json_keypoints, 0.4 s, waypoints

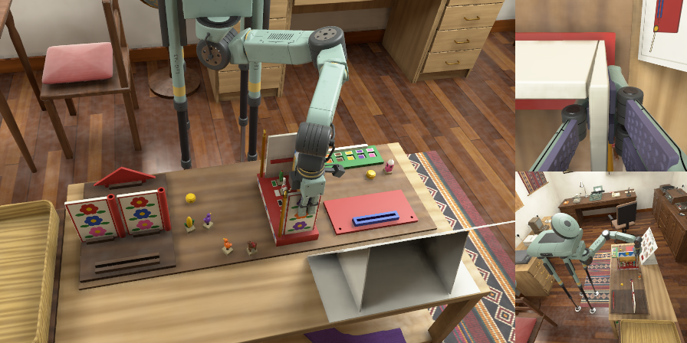R 768 171 885, -1 6 -100, 100 6 -1, 7. Base. Camera 1439 -100 1782, -66 14 -74, 15 99 5
{"arm": {"points": [769.5, 164.0, 1005.0, 754.3, 170.7, 885.3, 781.6, 172.3, 885.1]}, "base": [0.0, 0.0, 0.000]}

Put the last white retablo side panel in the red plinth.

{"arm": {"points": [769.0, 165.2, 1010.0, 747.2, 170.4, 890.3, 788.7, 172.6, 890.0]}, "base": [-0.1, 0.4, 0.000]}
